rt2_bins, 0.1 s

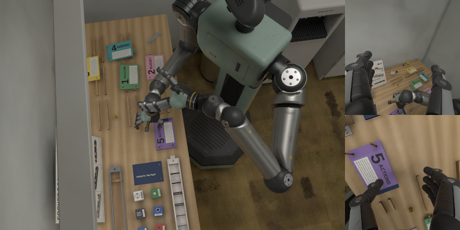R 428 -170 84, 20 0 -98, 57 -81 12, 90, tips 0 -54 146, 23 54 147, 0 54 147, -23 54 147. L 423 -107 622, 31 -92 -24, -94 -33 4, 126, tips 0 76 145, 23 -74 147, 0 -74 147, -23 -74 147. Base. Camera 744 288 1758, -24 -23 -94, -67 74 -1

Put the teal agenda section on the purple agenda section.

0 126 106 128 130 121 115 63 128 128 128 128 128 128 128 128 128 128 128 128 128 128 128 128 128 128 0 128 128 128 128 128 128 128 128 128 128 128 128 128 128 128
